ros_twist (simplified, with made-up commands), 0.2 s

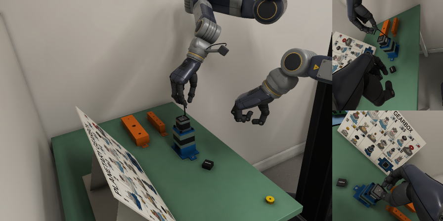R 463 -172 207, -1 -1 -100, 99 14 -1, 10, tips 16 35 124, 24 59 126, 6 59 125, -10 40 66, -21 39 60. L 358 17 171, 0 0 -100, -58 82 0, 7, tips 17 -32 106, 18 -63 108, 7 -43 74, -10 -40 66, -21 -39 59. Base. Camera 845 538 607, -35 -81 -47, -90 44 -9

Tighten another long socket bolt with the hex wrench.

right_twist: {linear: {x: -0.007, y: -0.003, z: -0.003}, angular: {x: -0.01, y: 0.00, z: 1.29}}
right_gripper: {position: 0.009}
right_thumb: {thumb_x: 0.000, thumb_y: 0.000, thumb_z: 0.000}
right_index: {index_x: 0.000, index_y: 0.000, index_z: 0.000}
right_middle: {middle_x: 0.000, middle_y: 0.000, middle_z: 0.000}
right_ring: {ring_x: 0.000, ring_y: 0.000, ring_z: 0.000}
right_little: {little_x: 0.000, little_y: 0.000, little_z: 0.000}
left_twist: {linear: {x: 0.000, y: 0.000, z: 0.000}, angular: {x: 0.00, y: 0.00, z: 0.00}}
left_gripper: {position: 0.007}
left_thumb: {thumb_x: 0.000, thumb_y: 0.000, thumb_z: 0.000}
left_index: {index_x: 0.000, index_y: 0.000, index_z: 0.000}
left_middle: {middle_x: 0.000, middle_y: 0.000, middle_z: 0.000}
left_ring: {ring_x: 0.000, ring_y: 0.000, ring_z: 0.000}
left_little: {little_x: 0.000, little_y: 0.000, little_z: 0.000}
cmd_vel: {linear: {x: 0.000, y: 0.000}, angular: {z: 0.00}}
